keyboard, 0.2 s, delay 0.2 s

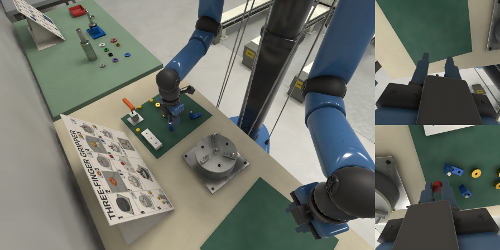R -87 662 490, -1 100 0, -67 -1 74, 20. L 246 540 90, 0 100 0, -26 0 97, 35. Base. Camera 763, -4 82 57, 100 5 0

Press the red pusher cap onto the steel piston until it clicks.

R> d35 r14 s30 x10
